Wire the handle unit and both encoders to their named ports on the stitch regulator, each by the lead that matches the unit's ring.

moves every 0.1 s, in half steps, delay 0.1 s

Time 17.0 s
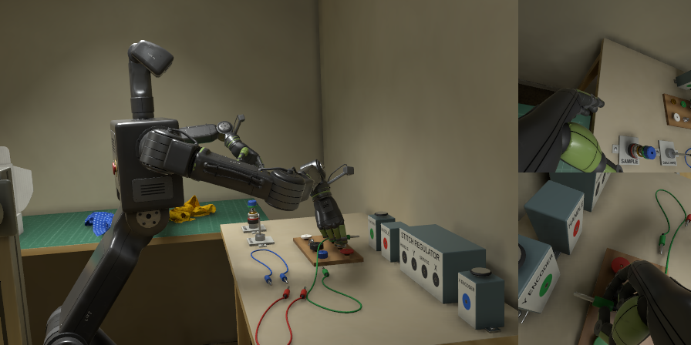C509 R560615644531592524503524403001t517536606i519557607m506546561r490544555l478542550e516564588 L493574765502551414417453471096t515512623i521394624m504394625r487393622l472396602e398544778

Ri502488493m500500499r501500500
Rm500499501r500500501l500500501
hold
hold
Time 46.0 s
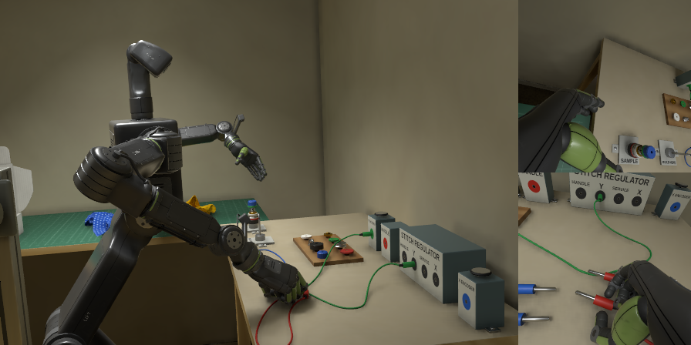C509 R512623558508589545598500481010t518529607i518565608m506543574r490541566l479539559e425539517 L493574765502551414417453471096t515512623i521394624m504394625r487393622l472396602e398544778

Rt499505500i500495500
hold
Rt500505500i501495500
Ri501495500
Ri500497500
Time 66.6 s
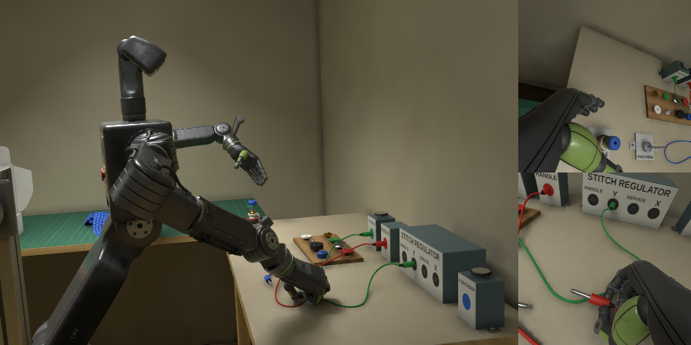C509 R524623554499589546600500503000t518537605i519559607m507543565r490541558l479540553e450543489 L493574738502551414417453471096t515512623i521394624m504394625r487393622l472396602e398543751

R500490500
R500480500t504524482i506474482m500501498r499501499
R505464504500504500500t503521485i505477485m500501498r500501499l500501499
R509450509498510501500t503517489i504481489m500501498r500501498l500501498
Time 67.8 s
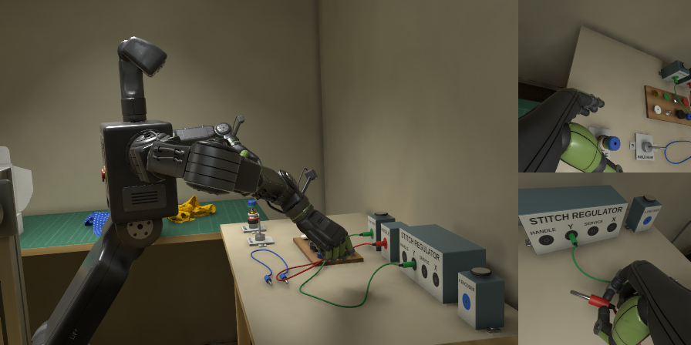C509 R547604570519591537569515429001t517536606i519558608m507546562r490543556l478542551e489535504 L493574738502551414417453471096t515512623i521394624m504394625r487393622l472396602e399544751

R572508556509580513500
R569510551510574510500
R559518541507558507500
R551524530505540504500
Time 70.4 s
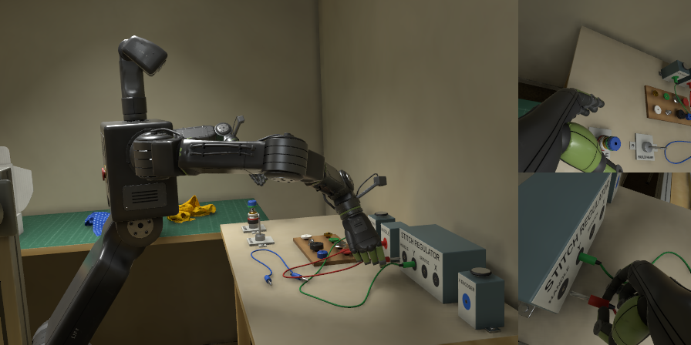C509 R574614585535590527509525404001t517535606i519558608m507545561r490544555l478542550e515539538 L493574738502551414417453471096t515512623i521394624m504394625r487393622l472396602e398543751

R509498499
R509498499502500499500t502516491i503484491m500500501l500500501
R509498499t503519489i504482489
R509498499t503522486i504479486r500499500
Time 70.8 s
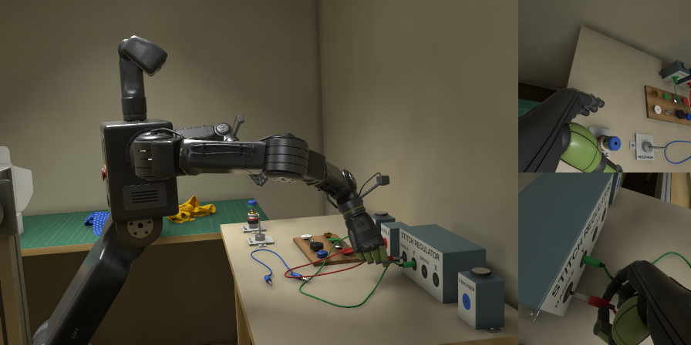C509 R576614585536589527508526404001t517535606i519557608m507545562r490544555l478542551e515539538 L493574738502551414417453471096t515512623i521394624m504394625r487393622l472396602e398543751

R509498499t503524484i505477484l501500500
R506498498t504526481i506475481
R503498498t505529478i507474478
hold
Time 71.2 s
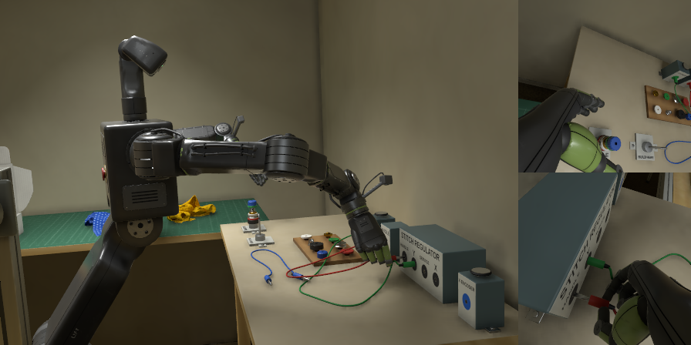C509 R577614585536589527508526404001t517536606i518557608m507545562r490543556l478542551e515539540 L493574738502551414417453471096t515512623i521394624m504394625r487393622l472396602e398543751

hold
hold
R503496498
R509496499t504527480i506474480
R510496497
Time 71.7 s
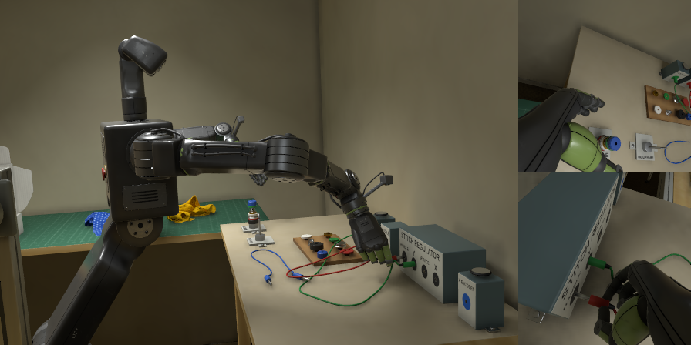C509 R578614585536589527508526404000t517536606i518557608m507545562r490543556l478542551e515539540 L493574738502551414417453471096t515512623i521394624m504394625r487393622l472396602e398543751

R512496499t505528478i507473478
R513496501
R513496501
R513498501
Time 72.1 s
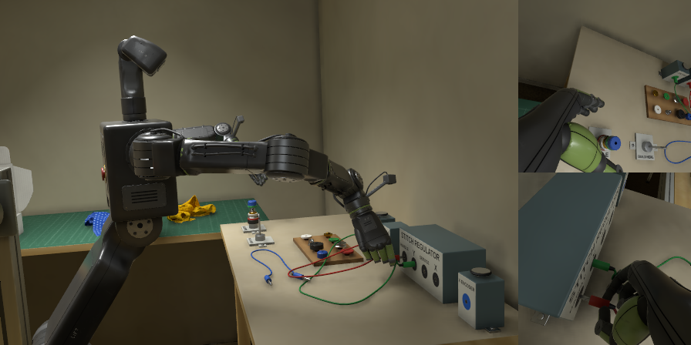C509 R580614585536589527508526404000t516536606i518558608m507545562r490543556l478542551e516540541 L493574738502551414417453471096t515512623i521394624m504394625r487393622l472396602e398543751

R514496499
R517496500
R520496500
R523496501
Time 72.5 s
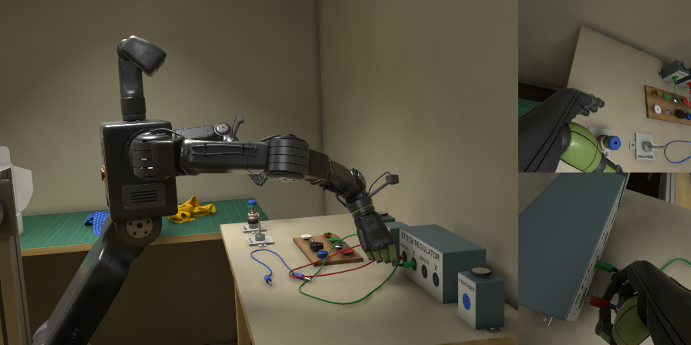C509 R581614585536590527507526404000t515537606i518558608m507545562r490543556l478542551e516540543 L493574738502551414417453471096t515512623i521394624m504394625r487393622l472396602e398543751

R526496501
R528496502
R524496500
R514496499
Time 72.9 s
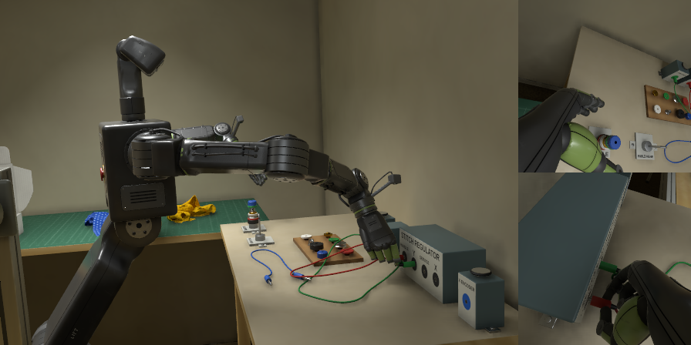C509 R583614586536589526507526404000t515537606i518558608m507545562r490543556l478542551e517540544 L493574738502551414417453471096t515512623i521394624m504394625r487393622l472396602e398543751

R506498498
hold
R506498498
hold
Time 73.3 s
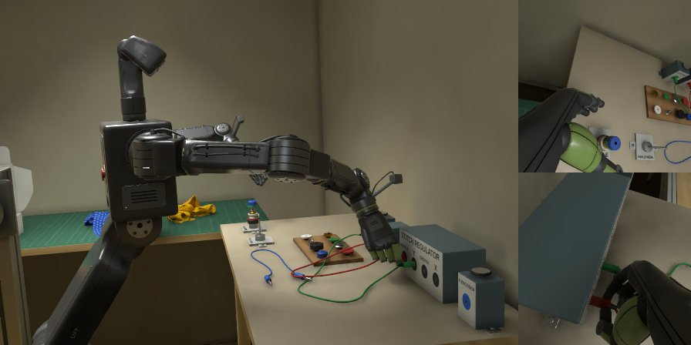C509 R584614586536589526507526404000t515537606i518558608m507545562r490543556l478542551e517540544 L493574738502551414417453471096t515512623i521394624m504394625r487393622l472396602e398543751

hold
R499498498
R493498497
R493498497
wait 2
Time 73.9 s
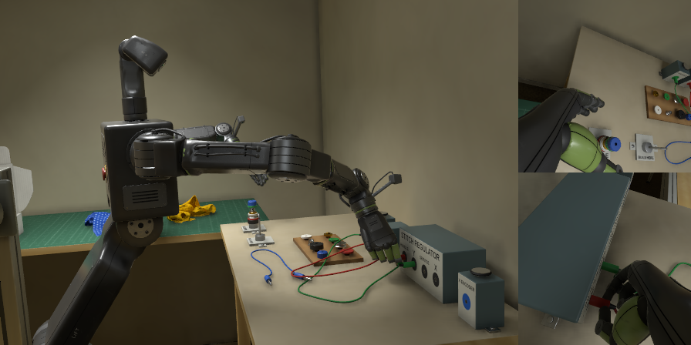C509 R583614586536589527507526404000t516537606i518558608m507545562r490543556l478542551e517540543 L494574738502551414417453471096t515512623i521394624m504394625r487393622l472396602e398543751

Rt505526481i506475480m500499501r500500501l500500501
Rt503515491i503485490m500499505r500499504l501499504
Rt501500500i500499498m500499507r500498508l501498506
Rt501495500i499505499m500498508r500498505l501498506
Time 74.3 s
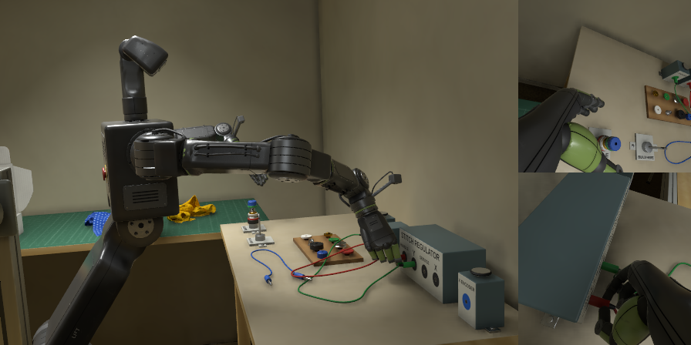C509 R583614586536589527507526404000t517536606i519558608m507544565r490542558l478541553e517540543 L493574738502551414417453471096t515512623i521394624m504394625r487393622l472396602e398543751

Rt501495500i499506499m500499507r500500502
Rt500495499m500500505r500500502l500499503
R496500495t500498500i499504500l500500502
Rr500500502
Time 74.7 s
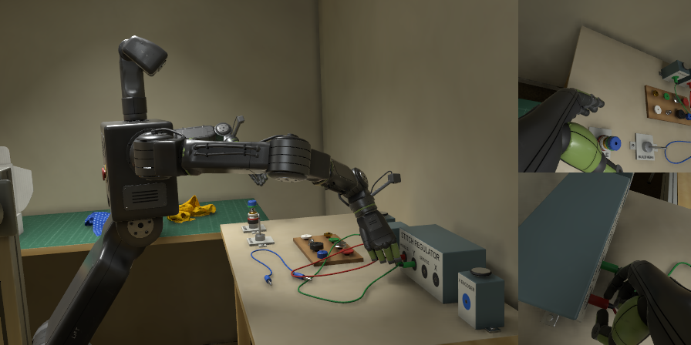C509 R583614586536589527508526404008t518530606i518562607m507543574r490541563l478539559e517540543 L493574738502551414417453471096t515512623i521394624m504394625r487393622l472396602e398543751

Rt500501500i499503500r500500502
hold
Ri499503501
Ri499502501r500499501
R495494494
R490484493
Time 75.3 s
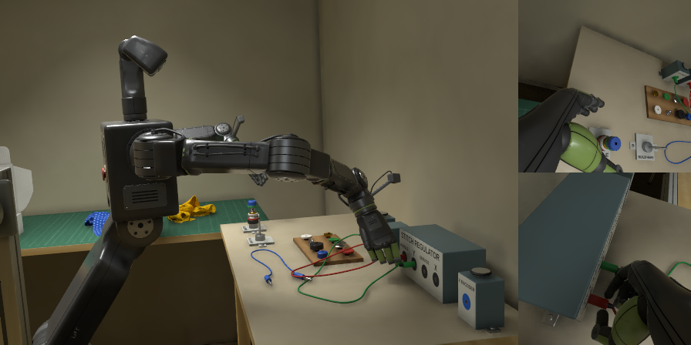C509 R582613586536589527508525404008t518531606i518564608m507543574r490540566l478539559e517539543 L493574738502551414417453471096t515512623i521394624m504394625r487393622l472396602e398543751

R481466494
R467450495498500501500i500499500
R447448494495502504500i500498500
R427458494492502506500e490470480
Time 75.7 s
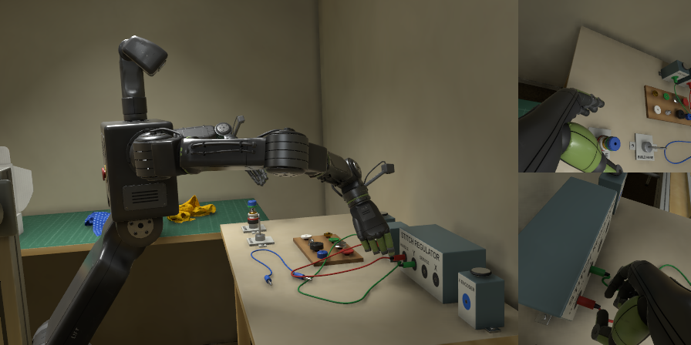C509 R575604585535590525507524403008t518531606i518564608m507543574r490540566l478539559e515535537 L493574738502551414417453471096t515512623i521394624m504394625r487393622l472396602e398543751

R411478493489504508500
R398498492484504512500
R391512492482506513500
R388516492481506514500
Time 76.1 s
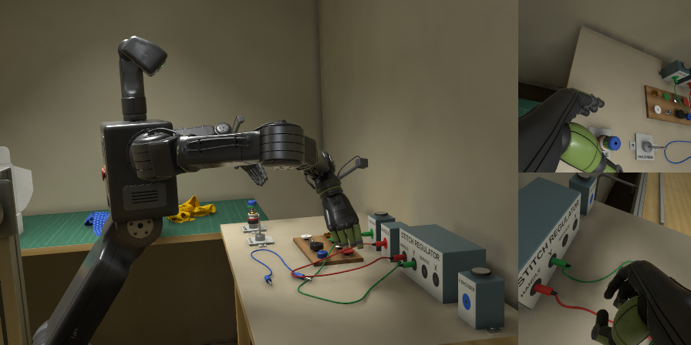C509 R554602583530595514503514401008t518531606i518563608m507543574r490540566l478539559e513532535 L493574738502551414417453471096t515512623i521394624m504394625r487393622l472396602e398543751

R394522493482506513500e507504513
R409532494485506511500e510496525
R432540495488506511500e513504528
R455544496493504507500e510514520
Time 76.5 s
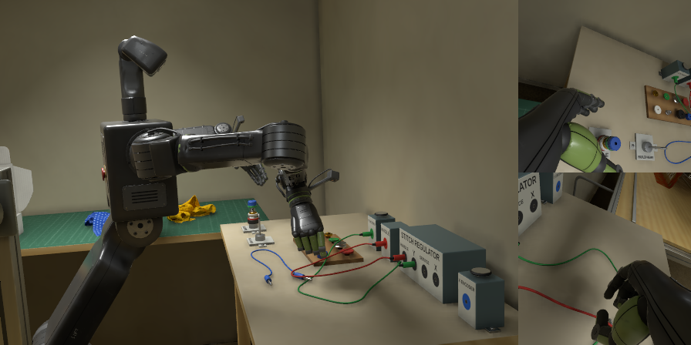C509 R534609581522597501498502400008t518531606i518563608m507543574r490540566l478539559e515533539 L493574738502551414417453471096t515512623i521394624m504394625r487393622l472396602e398543751

R475540496495502504500e507522517
R489532495e504522509
R497516500e504510505
R499506498e501498502
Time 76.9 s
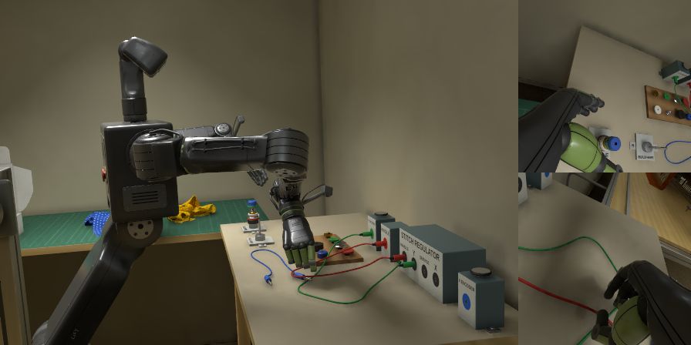C509 R531616581521598499497500400008t518531606i518563608m507543574r490540566l478539559e516537541 L493574738502551414417453471096t515512623i521394624m504394625r487393622l472396602e398543751

Re501500502
hold
hold
R503502500
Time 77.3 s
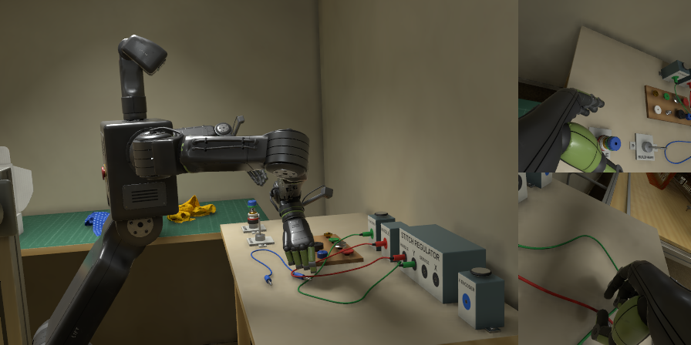C509 R531616581521598499497500400008t518531606i518563608m507543574r490540566l478539559e516536541 L493574738502551414417453471096t515512623i521394624m504394625r487393622l472396602e398543751

R508506504
R512512506503500500500
R511514505
R506516501
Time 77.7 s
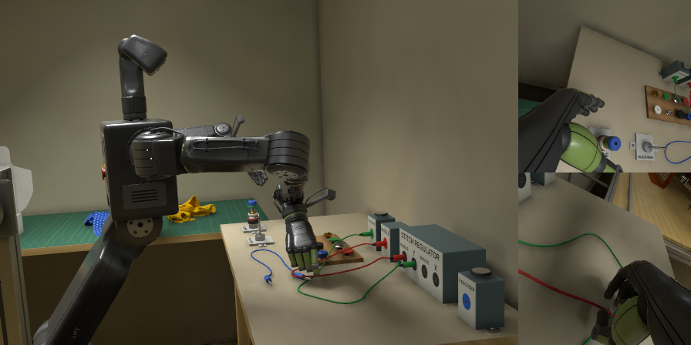C509 R533619582520598500497501400008t518531606i518563608m507543574r490540566l478539559e517538542 L493574738502551414417453471096t515512623i521394624m504394625r487393622l472396602e398543751

R502516499
R499514498
R499510498
hold
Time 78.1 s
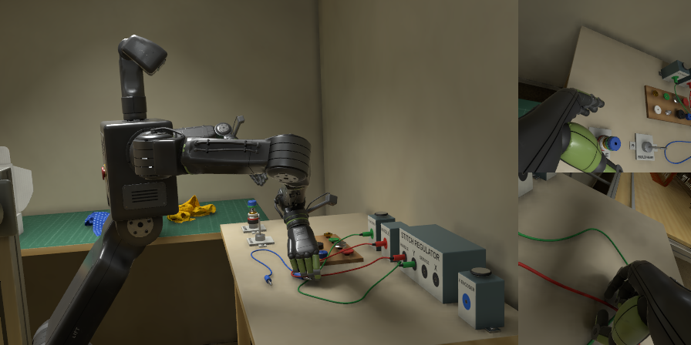C509 R533622582520598500497501400008t518531606i518563608m507543574r490540566l478539559e517540544 L493574738502551414417453471096t515512623i521394624m504394625r487393622l472396602e398543751

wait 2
Rt500504500i501495500
hold
Ri501495500
Rt500502500i500495500
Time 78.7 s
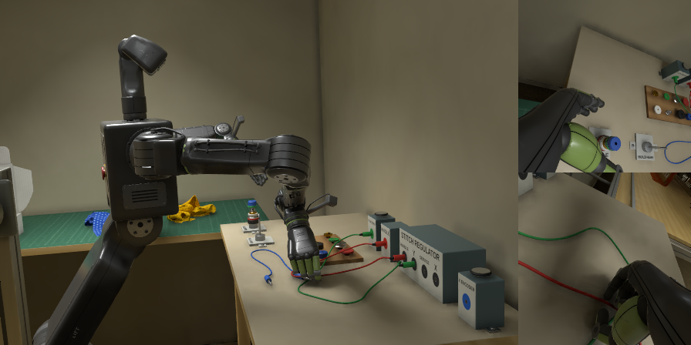C509 R534622582520598500497501400002t518534606i519559608m507543574r490540566l478539559e517540543 L493574738502551414417453471096t515512623i521394624m504394625r487393622l472396602e398543751

Rt500502500i500495500
Rt500497500i501495500
Ri501495499
Ri501495499
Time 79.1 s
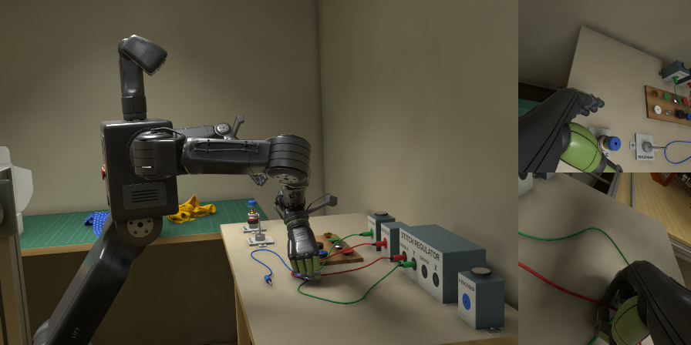C509 R534622582520598500497501400000t518535606i519554608m507543574r490540566l478539559e517540543 L493574738502551414417453471096t515512623i521394624m504394625r487393622l472396602e398543751

Ri500495499
Rt500501500i500499500
Rt500505498i500497498m500500499r500501498l501500499
Rt500509497i501494496m500500497r500500497l501500497
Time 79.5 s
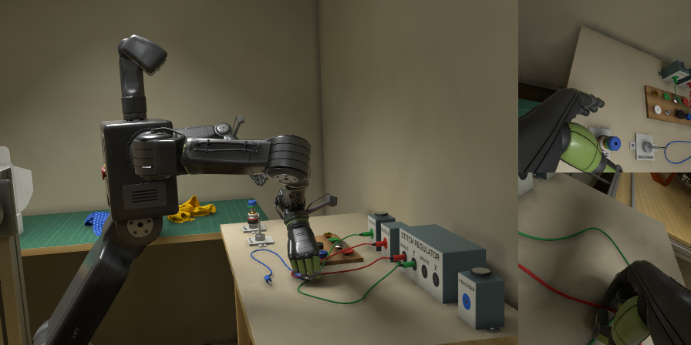C509 R534622582520598500497501400000t518533606i519550608m507543574r490540566l478539559e517540543 L493574738502551414417453471096t515512623i521394624m504394625r487393622l472396602e398543751

Rt501509496i502493495r500500497
Rt500509496i501493495m500500497r500500497l501500497
Rm500500497r500500497
Rt500508497m500500497r500500497l500500498
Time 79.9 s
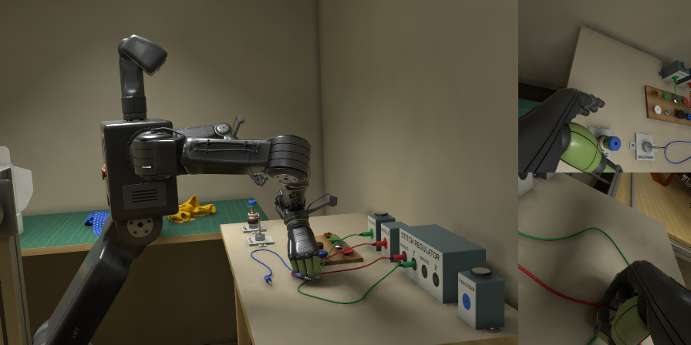C509 R534622582520598500497501400000t518536606i520549607m507544571r490540562l479540556e517540543 L493574738502551414417453471096t515512623i521394624m504394625r487393622l472396602e398543751

R499490498m500500497r500500497l500500498
R500480497m500500497l500500498
R503468498m500500497r500501497l500501498
R502458499i500492495m500500497l500501498
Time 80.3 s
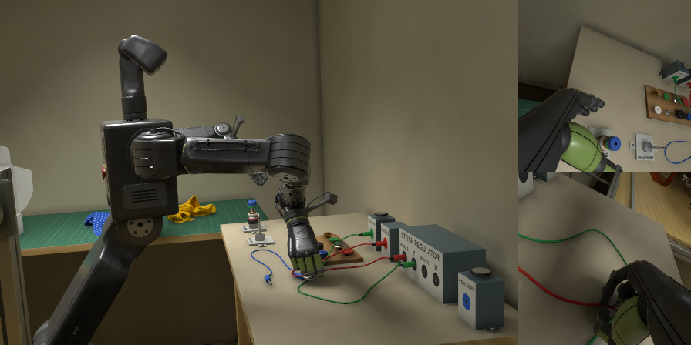C509 R534619582521598500497501400000t518536606i521549607m507544567r490540559l479540553e517538543 L493574738502551414417453471096t515512623i521394624m504394625r487393622l472396602e398543751

R503454500m500500497
R503460498m500501498r500501499l500501499
R503472498l500501499
R502482499m500501499r499501499
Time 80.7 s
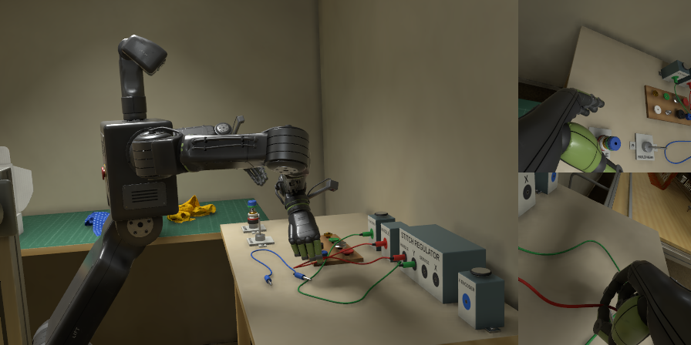C509 R535611583521598500497501400000t518536606i520549607m507544563r490541557l478541552e516534541 L493574738502551414417453471096t515512623i521394624m504394625r487393622l472396602e398543751

Rr499501499
hold
R498500497r500502499
hold
hold
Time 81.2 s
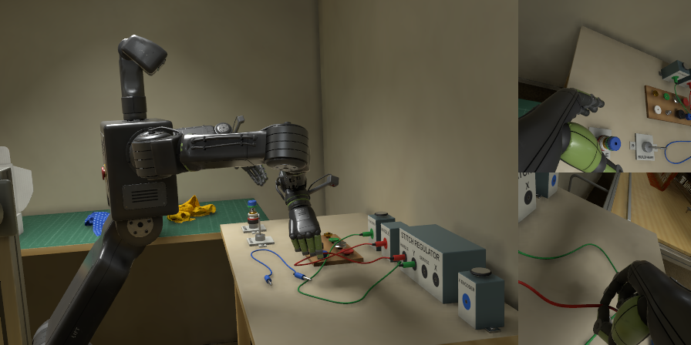C509 R535609583521598500497501400000t518536606i520549607m507545563r490543556l478542551e516533541 L493574738502551414417453471096t515512623i521394624m504394625r487393622l472396602e398543751

R505500494500502500500
R513500491500504500500
R527500486500508500500
R539500482500510500500
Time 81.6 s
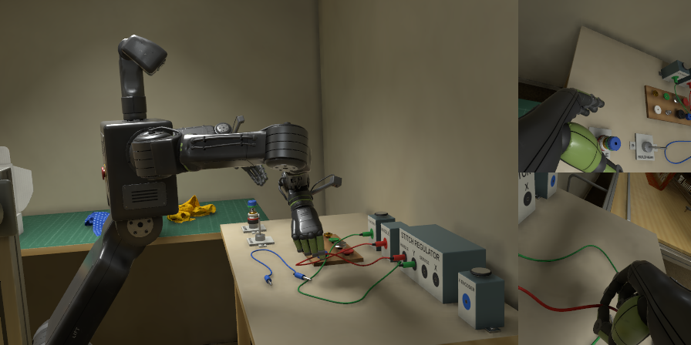C509 R538609581520598499494500400000t518536606i520549607m507545563r490543556l478542551e516533540 L493574738502551414417453471096t515512623i521394624m504394625r487393622l472396602e398543751

R545506477500512500500
R550512474502512499500
R549520475500512497500
R541528478499510498500
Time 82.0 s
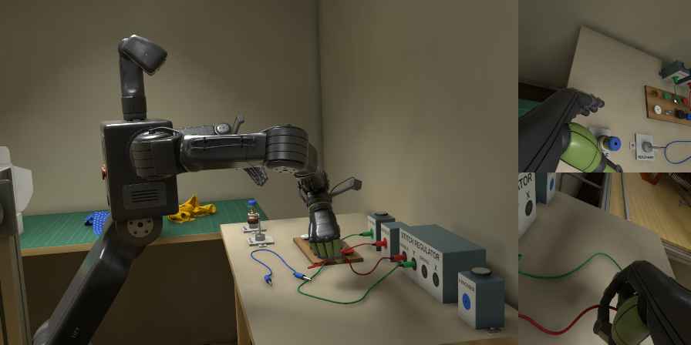C509 R548612577520598498486501401000t518536606i520549607m507545563r490543556l478542551e516534540 L493574738502551414417453471096t515512623i521394624m504394625r487393622l472396602e398543751

R531536485500508500500
R523534488502506499500
R511526492
R504516495
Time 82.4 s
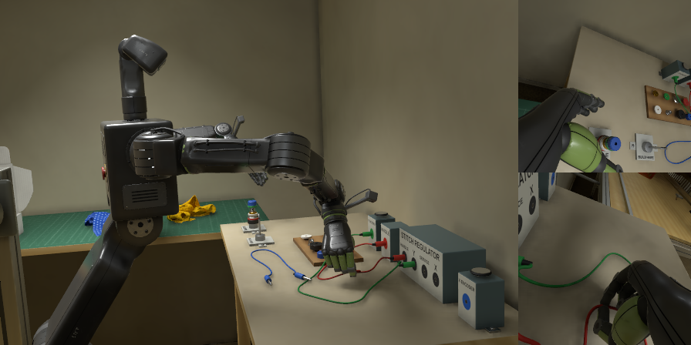C509 R555620574520598497480501402000t518536606i520549607m507545563r490543556l478542551e517539543 L493574738502551414417453471096t515512623i521394624m504394625r487393622l472396602e398542751

R500508497500502500500
hold
hold
hold
Rt500506497i501494496m500500501r500499501
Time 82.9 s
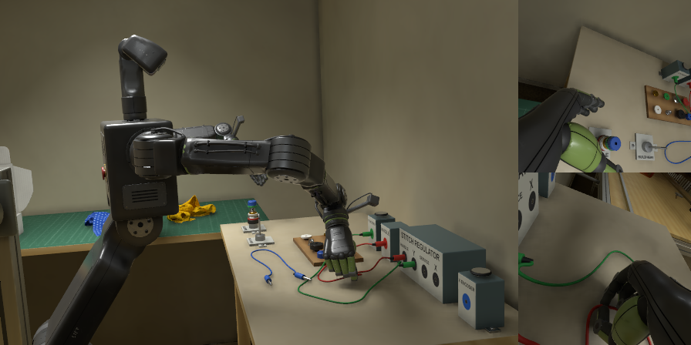C509 R555621574520598496479501402000t518536606i520549607m507545563r490543556l478542551e517540543 L493574738502551414417453471096t515512623i521394624m504394625r487393622l472396602e398542751

Rt500500499i500503499m500499505r500498503l501498502
Rt499494501i498514500m500498508r500499505l500499504
Rt499491501i497517501m500500506r500499506l500498505
Rt500490502i497515501m499500506r500499504
Rt500496500i499506500m499500505r500500502l500500502
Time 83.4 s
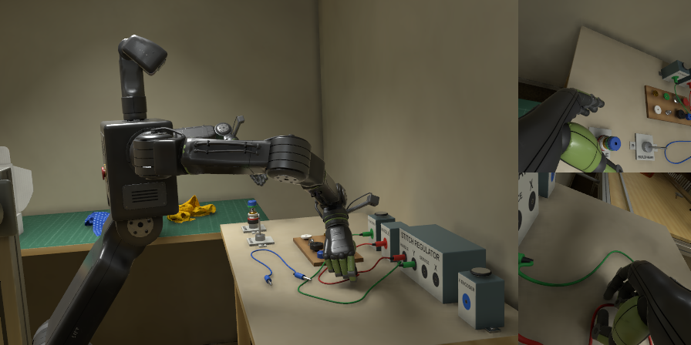C509 R555621574520598496479501402012t517528607i517566608m506544571r490541562l478539556e517540543 L493574738502551414417453471096t515512623i521394624m504394625r487393622l472396602e398542751

Ri500501500r500500502l501500502
Rr500500502
Rr500500502l501500502
Rr500500502l500500502
Rr500499501
Rr500499501
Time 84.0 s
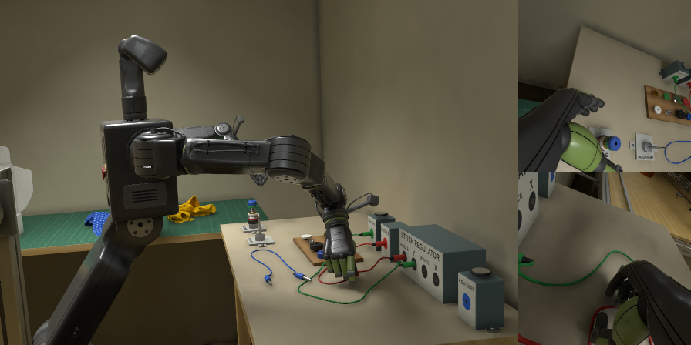C509 R555621574520598496479501402013t517527606i517567608m506543574r490541565l478539559e517540543 L493574738502551414417453471096t515512623i521394624m504394625r487393622l472396602e398542751

R499490498
R499478498
R496458498e499472496 Le503504500
R494434499
R482422506499508496500
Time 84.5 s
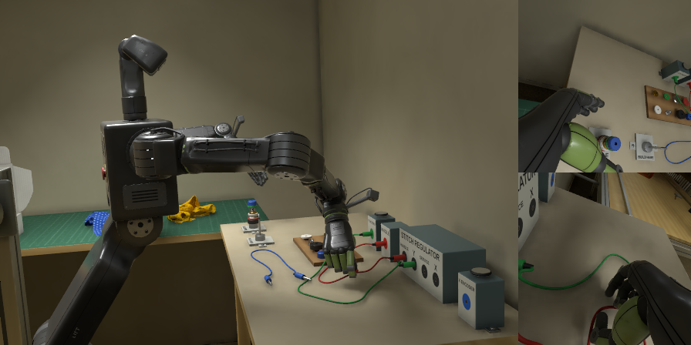C509 R555614574520598496479501402013t517527606i517567608m506543574r490540566l478539560e516534542 L493574738502551414417453471096t515512623i521394624m504394625r487393622l472396602e398543751

R463430517497520492500e499460506
R441452530495534489500e507464530
R418478544494548485500e512468551
R403500553491558484500e516486563
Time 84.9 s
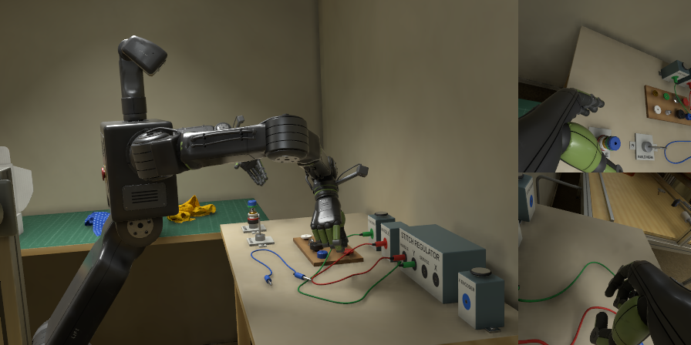C509 R545602579526596490461501408013t517527606i517567608m506543574r490540566l478539560e517526547 L493574738502551414417453471096t515512623i521394624m504394625r487393622l472396602e398543751

R398512556488562484500e517496574
R406524551488556487500e514506578
R423538540489546488500
R445550527493532493500
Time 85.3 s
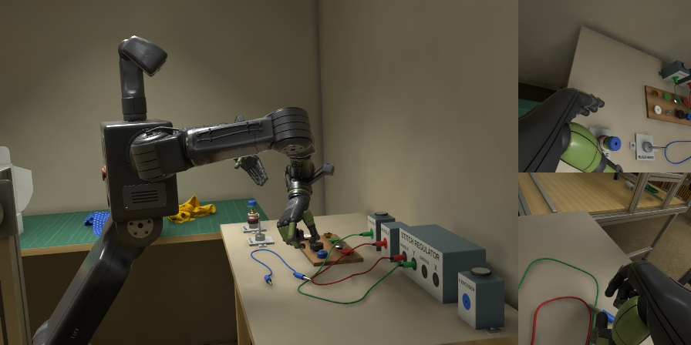C509 R525605590529591469427500432013t517527606i517567608m506543574r490540566l478539560e520528561 L493574738502551414417453471096t515512623i521394624m504394625r487393622l472396602e398543751

R469556512496518498500
R488550504500508500500
R497536500
R499520498
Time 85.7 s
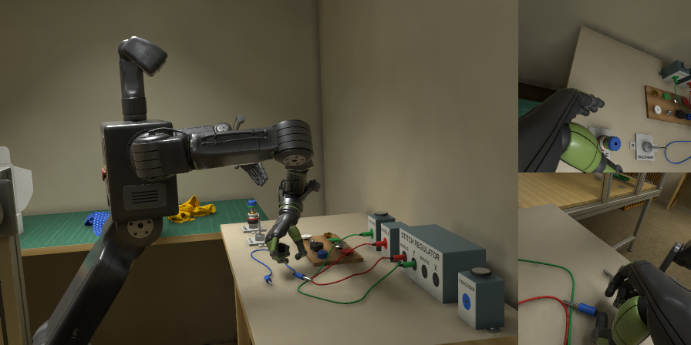C509 R519616592527589463419500441013t517527606i517567608m506543574r490540566l478539560e521535566 L493574738502551414417453471096t515512623i521394624m504394625r487393622l472396602e398543751

hold
hold
hold
R505500489
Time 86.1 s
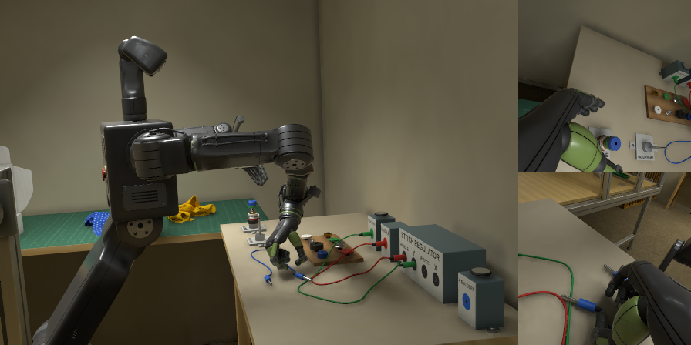C509 R519617593527589463419500441013t517527606i517567608m506543574r490540566l478539560e521536566 L493574738502551414417453471096t515512623i521394624m504394625r487393622l472396602e398543751

R512502482
R516506478500502500500
R516510481
R508514487
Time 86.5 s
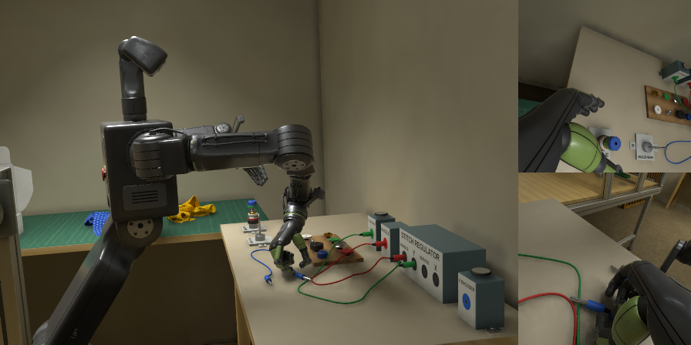C509 R522619589526589463419500442013t517527606i517567608m506543574r490540566l478539560e521536563 L493574738502551414417453471096t515512623i521394624m504394625r487393622l472396602e398543751

R501514494
R499512498
R499510498
R499510498
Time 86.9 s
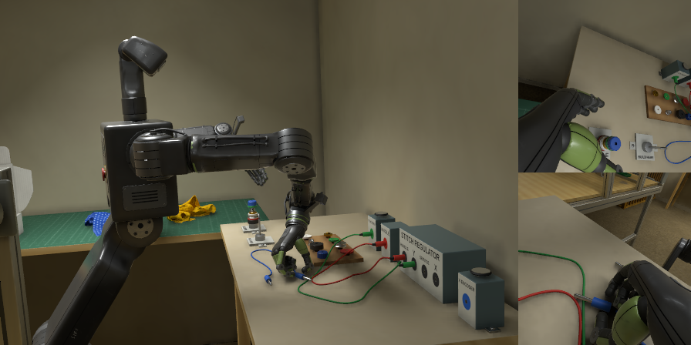C509 R522622589526589463419500442013t517527606i517567608m506543574r490540566l478539560e521538564 L493574738502551414417453471096t515512623i521394624m504394625r487393622l472396602e398543751

R499508498
hold
hold
hold
